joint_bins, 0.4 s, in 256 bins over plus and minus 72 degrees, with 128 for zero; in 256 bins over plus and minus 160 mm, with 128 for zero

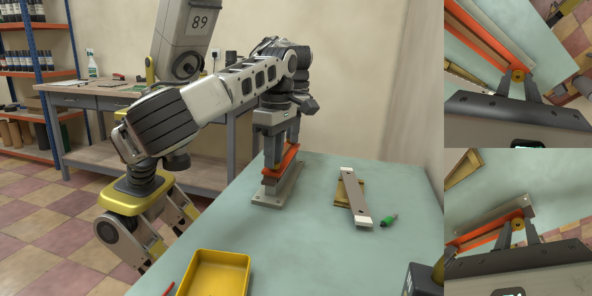R joints 119 44 -90 110 -63 101 87, 368 -161 947, 0 0 -100, -31 -95 0, 27. L joints 131 18 -106 95 -52 86 -86, 386 29 946, 0 0 -100, -41 91 0, 27. Torso joints 225. Base. Camera 466 -777 1197, -32 89 -34, 94 33 -1

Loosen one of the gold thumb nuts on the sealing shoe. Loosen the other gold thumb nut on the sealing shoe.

120 127 138 127 125 134 45 39 140 124 112 128 141 118 204 1 128 128 128 128
